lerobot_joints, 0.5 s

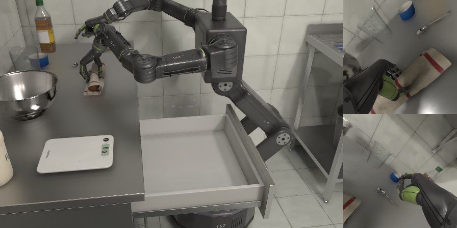R joints 107 49 -97 103 -128 61 -114, 614 -208 1031, 36 2 -93, 93 -1 36, 0, tips 33 78 95, 29 109 121, 5 40 64, -9 38 59, -22 37 54. L joints 85 12 -72 76 56 -88 53, 585 1 932, -12 2 -99, -99 10 12, 32, tips 17 -23 125, 21 -70 126, 4 -69 125, -13 -67 122, -28 -64 109. Torso joints 334. Base. Camera 379 1450 1572, -9 -86 -51, -99 10 -1
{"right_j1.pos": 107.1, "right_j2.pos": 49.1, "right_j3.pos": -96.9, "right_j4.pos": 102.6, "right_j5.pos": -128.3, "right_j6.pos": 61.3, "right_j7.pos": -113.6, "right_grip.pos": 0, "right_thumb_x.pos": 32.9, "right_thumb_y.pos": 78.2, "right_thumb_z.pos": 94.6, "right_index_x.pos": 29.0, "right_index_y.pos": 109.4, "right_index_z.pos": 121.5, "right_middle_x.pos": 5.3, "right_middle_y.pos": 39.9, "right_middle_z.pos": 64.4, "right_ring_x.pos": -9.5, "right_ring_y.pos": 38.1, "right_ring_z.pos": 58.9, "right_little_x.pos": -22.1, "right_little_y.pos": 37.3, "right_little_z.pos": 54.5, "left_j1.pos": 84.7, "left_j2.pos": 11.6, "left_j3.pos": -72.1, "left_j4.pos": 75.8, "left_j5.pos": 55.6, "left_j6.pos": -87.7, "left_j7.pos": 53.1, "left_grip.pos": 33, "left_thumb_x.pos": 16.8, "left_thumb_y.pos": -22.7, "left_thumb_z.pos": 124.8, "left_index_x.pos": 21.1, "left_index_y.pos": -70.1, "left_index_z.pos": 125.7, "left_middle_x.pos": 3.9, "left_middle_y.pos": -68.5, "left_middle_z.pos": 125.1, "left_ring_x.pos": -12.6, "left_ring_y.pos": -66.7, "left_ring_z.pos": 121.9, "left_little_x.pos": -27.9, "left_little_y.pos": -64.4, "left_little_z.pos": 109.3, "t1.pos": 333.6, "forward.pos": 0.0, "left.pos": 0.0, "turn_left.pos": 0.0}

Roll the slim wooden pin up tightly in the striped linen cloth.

{"right_j1.pos": 108.7, "right_j2.pos": 39.3, "right_j3.pos": -94.4, "right_j4.pos": 89.1, "right_j5.pos": -103.8, "right_j6.pos": 70.3, "right_j7.pos": -125.0, "right_grip.pos": 0, "right_thumb_x.pos": 32.4, "right_thumb_y.pos": 78.6, "right_thumb_z.pos": 94.7, "right_index_x.pos": 29.0, "right_index_y.pos": 109.4, "right_index_z.pos": 121.5, "right_middle_x.pos": 5.3, "right_middle_y.pos": 39.9, "right_middle_z.pos": 64.2, "right_ring_x.pos": -9.6, "right_ring_y.pos": 37.8, "right_ring_z.pos": 59.3, "right_little_x.pos": -21.7, "right_little_y.pos": 37.4, "right_little_z.pos": 55.0, "left_j1.pos": 83.5, "left_j2.pos": 14.0, "left_j3.pos": -71.8, "left_j4.pos": 84.0, "left_j5.pos": 55.4, "left_j6.pos": -91.0, "left_j7.pos": 57.7, "left_grip.pos": 18, "left_thumb_x.pos": 16.8, "left_thumb_y.pos": -45.8, "left_thumb_z.pos": 118.7, "left_index_x.pos": 20.5, "left_index_y.pos": -56.4, "left_index_z.pos": 122.5, "left_middle_x.pos": 4.3, "left_middle_y.pos": -62.2, "left_middle_z.pos": 123.1, "left_ring_x.pos": -12.4, "left_ring_y.pos": -63.4, "left_ring_z.pos": 121.0, "left_little_x.pos": -27.9, "left_little_y.pos": -64.4, "left_little_z.pos": 109.3, "t1.pos": 333.5, "forward.pos": 0.0, "left.pos": 0.0, "turn_left.pos": 0.0}
